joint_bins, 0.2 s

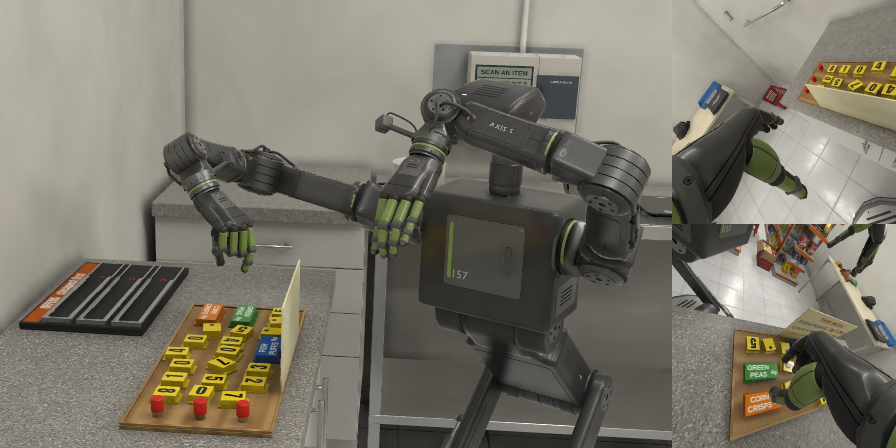R joints 127 72 -109 85 135 -95 -69, 402 -373 119, 0 0 -100, 3 100 0, 27, tips 15 18 124, 15 76 125, 6 43 75, -10 41 66, -21 39 60. L joints 128 16 -83 95 92 -97 79, 427 -8 238, 0 0 -100, -100 0 0, 96, tips 15 12 123, 21 -106 124, 4 -106 125, -13 -107 122, -28 -104 102. Torso joints 276. Base. Camera 1713 714 671, -81 -53 -27, -55 83 3

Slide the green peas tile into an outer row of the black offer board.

105 115 125 127 133 119 73 71 128 128 128 128 128 128 128 128 128 128 128 128 128 128 128 128 128 128 129 128 128 129 255 128 128 128 128 128 128 128 128 128 128 128 128 128 128 128 129 128 128 128
